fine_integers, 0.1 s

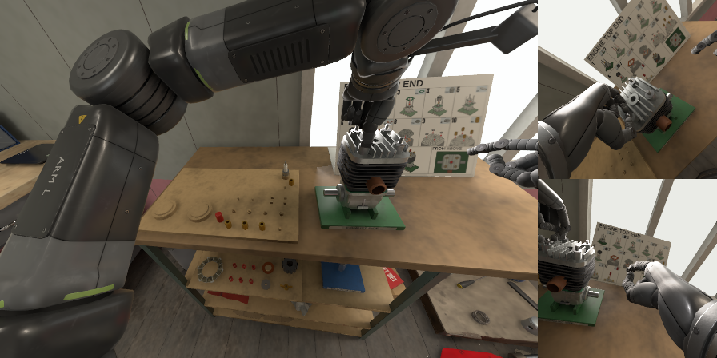R 528 -193 179, 29 49 -82, 92 9 38, 0, tips 33 78 94, 29 110 121, 5 40 64, -10 38 59, -22 37 55. L 530 10 226, 0 0 -100, -100 0 0, 5, tips 18 -32 107, 19 -59 108, 6 -44 68, -10 -42 60, -22 -40 54. Base. Head 25 30. Camera 168 37 410, 68 37 -64, 41 -91 -8
52836,-19284,17861,-18560,-22546,-8983,0,3258,7780,9443,2917,10967,12111,534,3976,6442,-986,3804,5884,-2190,3705,5497,52975,956,22562,-22178,22238,35,468,1810,-3186,10677,1867,-5931,10809,615,-4378,6770,-966,-4168,5967,-2164,-4048,5429,0,0,0,4355,5249

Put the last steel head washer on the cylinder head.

52823,-19306,17875,-18566,-22553,-8977,0,3250,7844,9415,2920,10951,12117,536,3978,6433,-991,3730,5882,-2154,3720,5517,52950,896,21953,-22170,22244,39,150,1765,-3315,10563,1905,-5497,10600,616,-4379,6782,-968,-4173,5970,-2143,-4045,5436,-3,-5,-4,4345,5250
